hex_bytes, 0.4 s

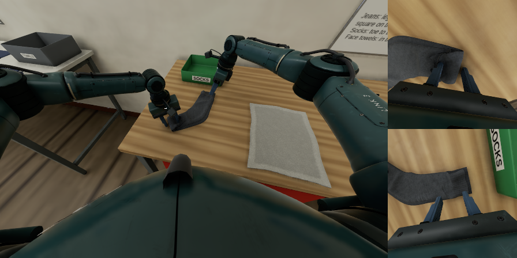R 97 386 553, -26 96 9, 30 -1 95, 48. L -100 437 383, 14 99 5, -93 15 -34, 44. Base. Head -5 52. Camera 1274, 0 79 61, 100 0 0

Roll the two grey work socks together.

8008008008008008008FB80179081B8D37FC7FFAA8800800800800800
